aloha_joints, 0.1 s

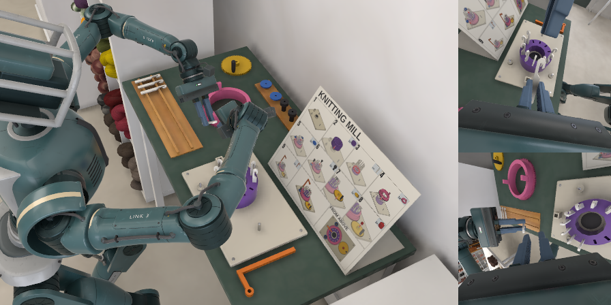R joints 109 30 -103 88 -43 59 26, 482 3 217, -9 65 -75, 30 -70 -64, 17. L joints 98 53 -96 107 -62 53 -32, 464 96 169, 10 -67 -74, -98 -19 4, 11. Torso joints 321. Base. Camera 184 -861 1143, 23 63 -74, 94 -34 0
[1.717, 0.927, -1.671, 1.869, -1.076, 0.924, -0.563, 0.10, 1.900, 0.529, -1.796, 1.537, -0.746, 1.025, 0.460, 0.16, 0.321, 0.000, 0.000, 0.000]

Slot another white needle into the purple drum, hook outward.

[1.688, 0.875, -1.634, 1.827, -1.042, 0.918, -0.661, 0.00, 1.928, 0.550, -1.829, 1.588, -0.698, 0.934, 0.652, 0.16, 0.320, 0.000, 0.000, 0.000]
